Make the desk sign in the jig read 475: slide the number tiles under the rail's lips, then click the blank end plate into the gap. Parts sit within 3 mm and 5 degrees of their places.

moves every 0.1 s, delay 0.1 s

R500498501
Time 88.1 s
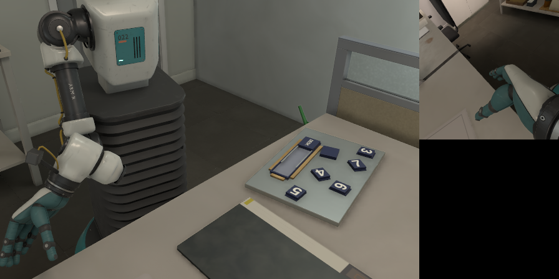C531 R411650389508565424408533518096t515488623i521606624m504606625r487607622l472604602e413651487

R500495501
R501488501e499490500
R501479501499500500500e499479501
R501471501e499472502
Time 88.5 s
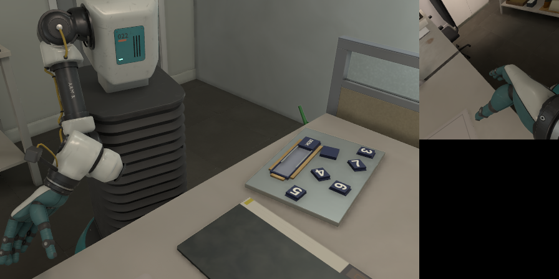C531 R411647389508564424408533518096t515488623i521606624m504606625r487607622l472604602e413650487

R500470502e499472500
R500474502e499474500
R500476501e498475501
R501479501e498475502
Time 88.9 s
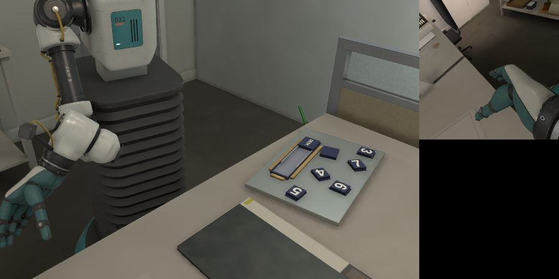C531 R411635389508564424408534518096t515488623i521606624m504606625r487607622l472604602e413638487

R501478501e498475502
R501478502e498475502
R500479502e498476502
R500484501e497477503
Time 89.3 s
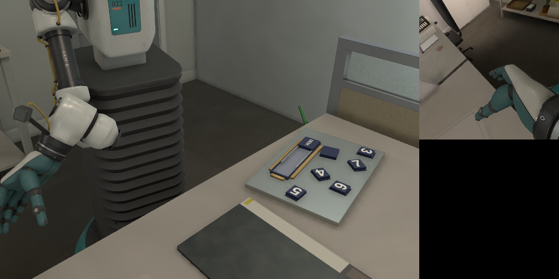C531 R411626389508564424408534518096t515488623i521606624m504606625r487607622l472604602e413628488

R500491501e497483503
R500497501
R500500502501500500500
R501499501
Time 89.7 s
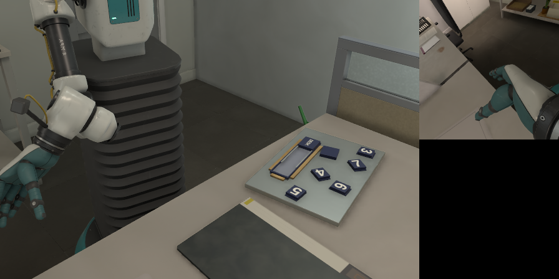C531 R411624389508564424408534518096t515488623i521606624m504606625r487607622l472604602e412621489

hold
hold
hold
B499505502
B499513506
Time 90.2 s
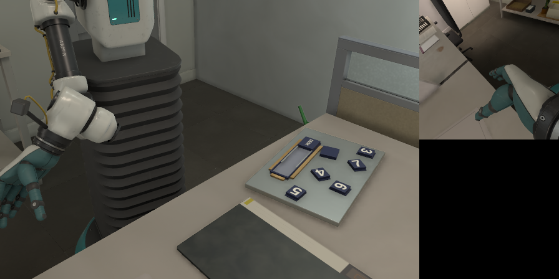C531 R411624389508565424408534518096t515488623i521606624m504606625r487607622l472604602e412621489

B498522509
B497530513
B495539516
B495545519
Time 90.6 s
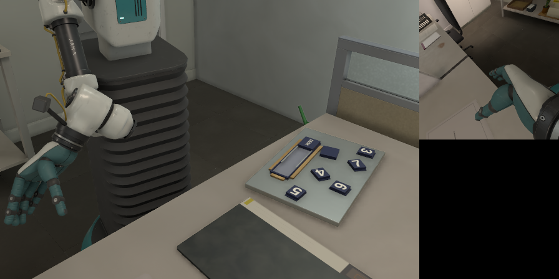C531 R422624393510565425407534516096t515488623i521606624m504606625r487607622l472604602e421621494

B494552522
B493557525
B492561526
B492564527
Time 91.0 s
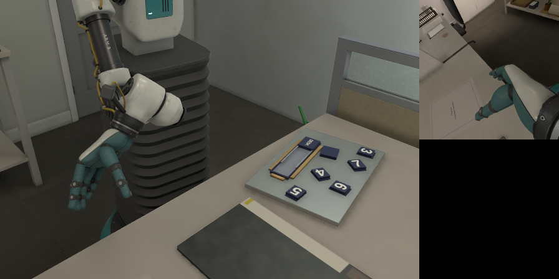C531 R450624405515565425406534510096t515488623i521606624m504606625r487607622l472604602e442621505

B492566528
B492567529
B492567529
B492565528
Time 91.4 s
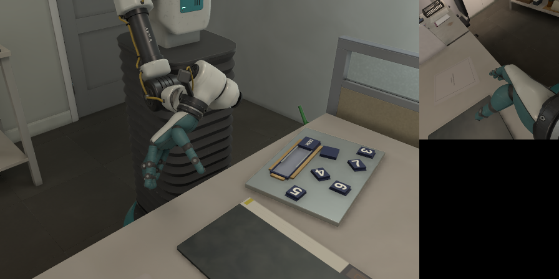C531 R485624424521565427406534502096t515488623i521606624m504606625r487607622l472604602e469621523

B492563527
B493559525
B494553523
B494548521
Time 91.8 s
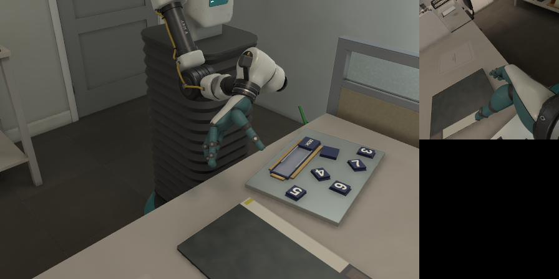C531 R518624445527565429406533495096t515488623i521606624m504606625r487607622l472604602e493621541

B495541517
B496534514
B497525511
B498517508
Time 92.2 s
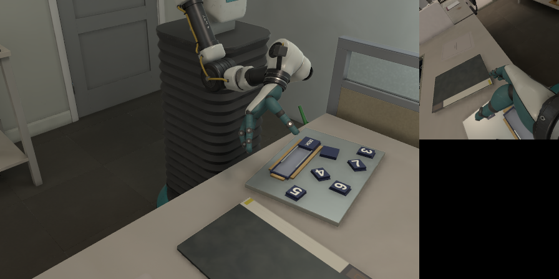C531 R540624461531565430406533489096t515488623i521606624m504606625r487607622l472604602e511621557

R498499499 B500509504
hold
hold
hold
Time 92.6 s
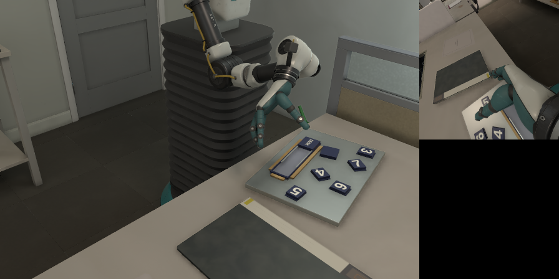C531 R544624464532565431406533488096t515488623i521606624m504606625r487607622l472604602e513621559

hold
hold
hold
hold
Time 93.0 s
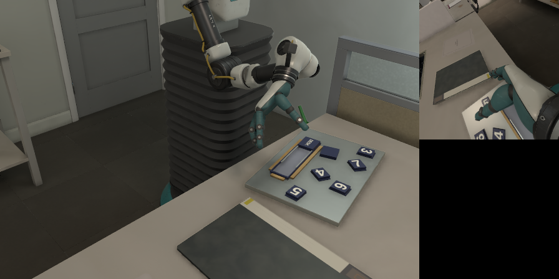C531 R543624464532565431407534488096t515488623i521606624m504606625r487607622l472604602e513621559

hold
hold
hold
hold
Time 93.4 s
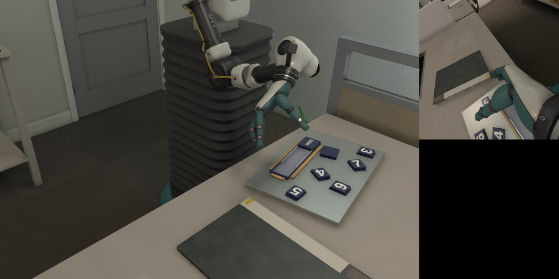C531 R543624464532565431407534488096t515488623i521606624m504606625r487607622l472604602e513621559

Ri499500500m500490500r500497501
Ri497500500m500466493r500476499l501488505
Ri495500500m501445471r501442481l504457504
Ri495500500m502450457r502440455l507437481
Rm502472461r503461449l506449456
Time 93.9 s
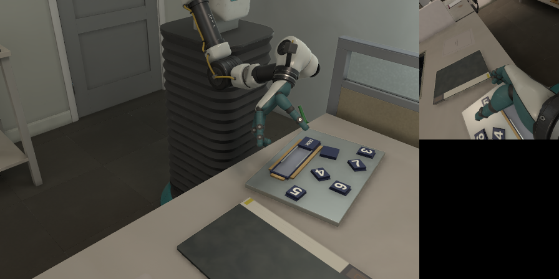C531 R543624464532565431407534488079t515488623i517605624m505560609r487564614l474576609e513621559

Rm501491479r502489464l503477457
Rm501497492l500498474
Rm500500494r500500495l500501494
Rl501500498
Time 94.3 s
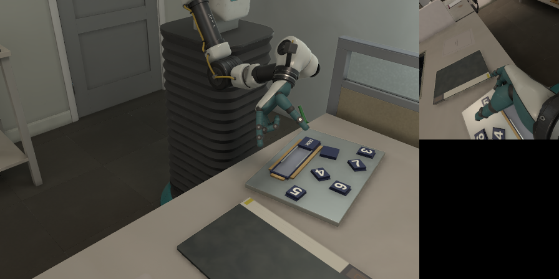C531 R543624464532565431407534488071t515488623i515605624m506543578r490540568l478539562e513621559

Rr500500498l501500498
Rr500500499
hold
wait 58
R501499501501497500500t500502501i500496501
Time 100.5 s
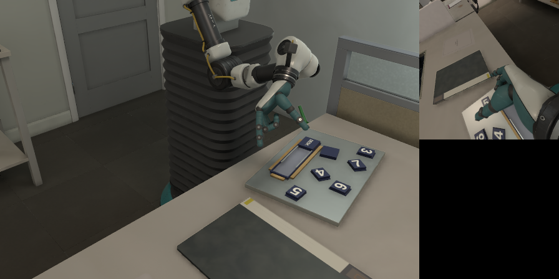C531 R543624464532565431407534488072t515488623i515605624m506544574r490540566l479539560e513621559

R501500501502492501500t500512502i500483502
R502501502504485503500t500512501i500483501
R504502502506479504500t500513501i500487501
R506503501507471506500t500508500i500489500
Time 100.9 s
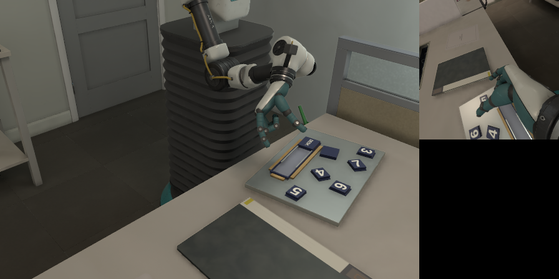C531 R545625464540569439408532476054t515497624i515589625m506544574r490540566l479539560e511622559

R508506500508464508500i500488500
R510506500508460510500t500502498
R511506500508459512500t500508499
R512507501506459513500t500511500
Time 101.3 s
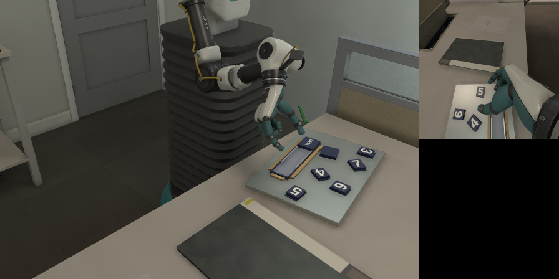C531 R549629465554581477432526432039t515506624i515577625m506544574r490540566l479539560e501622553

R513507501504459514500t500511500
R515507502503459514500t500507500i501490499m500500499r500500499l500500499
R515506502501459514500t500502500i500499500m500500501r499500500
R515507503498460514500t500508499i500492499m500500499r500500499
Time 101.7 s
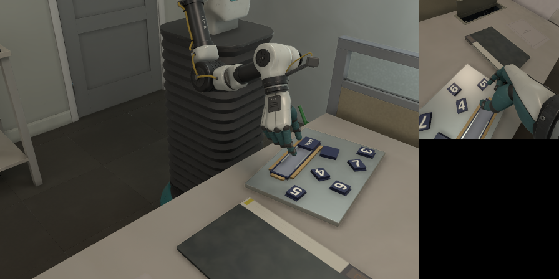C531 R555633467540591510477521405026t515517624i516571625m506544574r490540566l479539559e500619547

R515507504496460514500t500501500i499505500m500500501r500500501
R516507506495460514500
R516508506493460514500
R515508506491461512500
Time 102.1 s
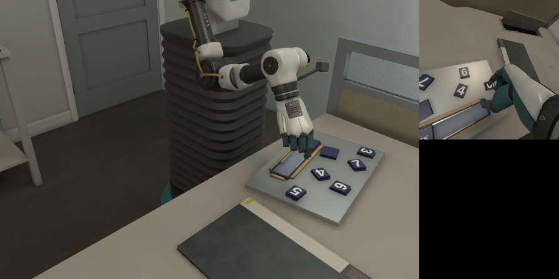C531 R559637468515597519523515404026t515518624i515575625m506544574r490540566l479539559e504616545

R515508507490461510500
R514508508488460509500
R513509509487461508500
R513510510486461506500
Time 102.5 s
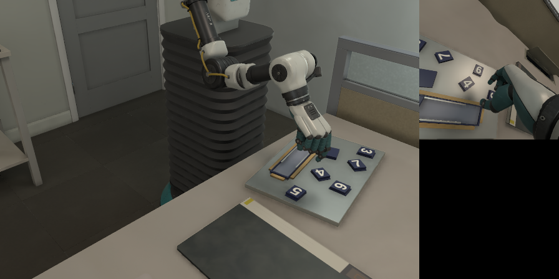C531 R565641470493600506570509429027t515518624i515576625m506544574r490540566l479539559e508616546

R512509509486462504500
R511509509485462502500
R510509509486463501500
R509509508486464499500
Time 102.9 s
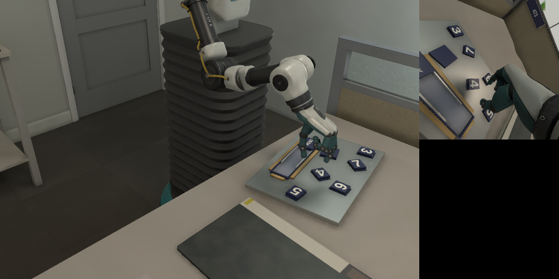C531 R570646473491598480596503474027t515518624i515576625m506544574r490540566l479539559e508618549

R509507507487466497500
R506507506490472496500
R504507504492478497500
R503508503495486498500
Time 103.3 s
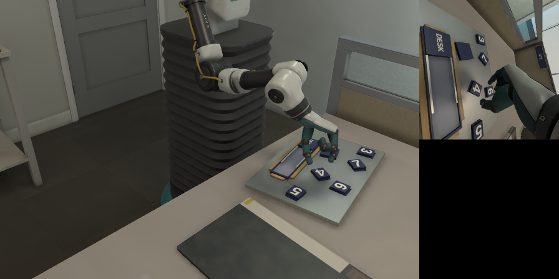C531 R574650474509592463598499521027t515518624i515576625m506544574r490540566l479539559e503619549

R502508502497492498500
R500507502
R499504502500499500500
R500501501
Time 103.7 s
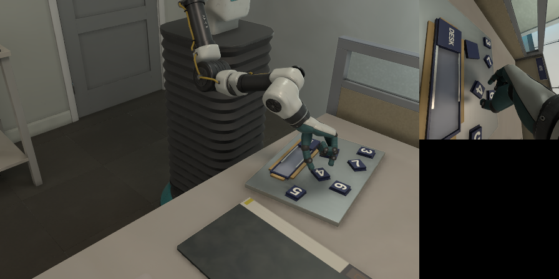C531 R574653475513591461596498528027t515518624i515576625m506544574r490540566l479539559e502619548

hold
hold
hold
R500498502
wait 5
R500497502
R500496502
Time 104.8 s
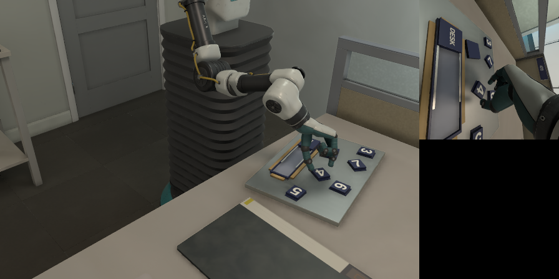C531 R574654475513591462596498528027t515518624i515576625m506544574r490540566l479539559e502619548

hold
hold
hold
R501500502
R503502502
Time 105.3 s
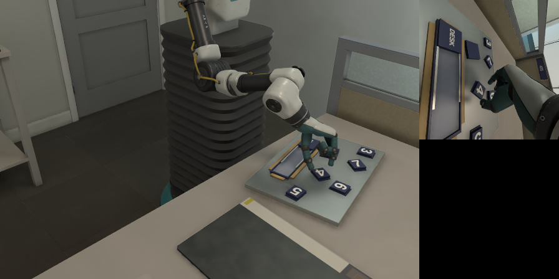C531 R574653475513591462596498528027t515518624i515576625m506544574r490540566l479539559e502619548

R502505502
R501508502
R500510502
R500510501
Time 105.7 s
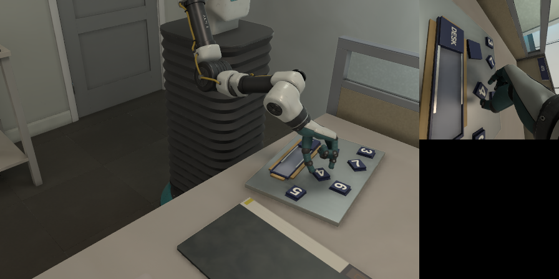C531 R575656475513592462596498528027t515518624i515576625m506544574r490540566l479539559e502619549

R500506501
R500503501
R500500501
hold
